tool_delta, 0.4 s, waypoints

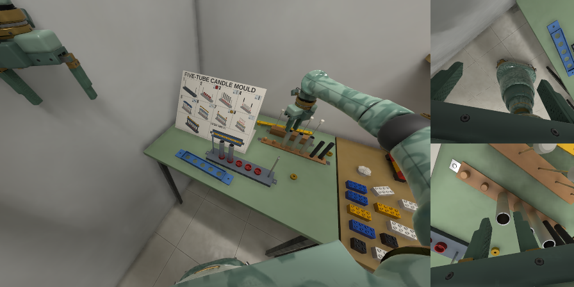R 353 443 497, 1 100 -2, 95 0 31, 33. L -362 177 313, -1 100 0, 98 1 21, 110. Base. Camera 1379, 0 74 67, 100 0 0

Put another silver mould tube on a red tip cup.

R501500527500500500500 L500500500 B500500500
